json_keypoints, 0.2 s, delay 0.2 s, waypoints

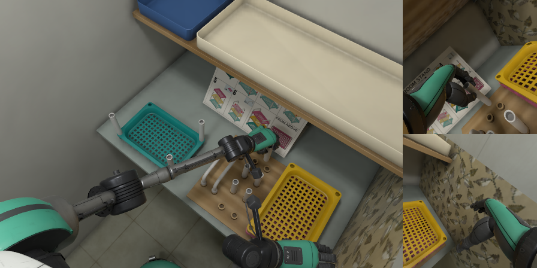R 420 -168 323, 30 -19 -94, 56 -76 33, 96, tips 15 -12 123, 21 106 124, 4 106 125, -13 107 122, -28 104 102. L 684 88 154, 36 -10 -93, -90 24 -37, 13, tips 15 -30 125, 24 -58 126, 6 -58 125, -10 -42 56, -22 -42 51. Camera 170 -72 1094, 36 34 -87, 68 -73 0
{"right": {"points": [384.3, -145.6, 435.2, 387.6, -123.8, 303.8, 452.8, -211.8, 342.1], "thumb": [15.0, -12.1, 123.1], "index": [21.1, 105.7, 124.2], "middle": [4.0, 106.4, 125.3], "ring": [-12.5, 106.7, 121.6], "little": [-28.1, 104.4, 102.2]}, "left": {"points": [641.4, 100.4, 265.7, 669.5, 92.2, 148.1, 699.4, 84.1, 160.5], "thumb": [14.5, -30.0, 124.5], "index": [24.4, -58.4, 125.5], "middle": [5.9, -58.4, 124.9], "ring": [-9.8, -41.9, 56.0], "little": [-22.0, -42.1, 50.6]}}

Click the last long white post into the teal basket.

{"right": {"points": [388.1, -149.6, 435.0, 391.2, -127.3, 303.6, 456.7, -215.3, 341.5], "thumb": [14.9, -12.0, 123.1], "index": [21.1, 105.6, 124.2], "middle": [3.9, 106.3, 125.3], "ring": [-12.6, 106.7, 121.6]}, "left": {"points": [644.5, 146.5, 267.9, 684.7, 138.5, 154.7, 703.2, 134.9, 163.4], "thumb": [16.7, -47.4, 119.3], "index": [22.0, -50.8, 122.4], "middle": [5.4, -51.4, 122.2], "ring": [-10.8, -42.8, 55.2], "little": [-21.7, -42.1, 50.5]}}
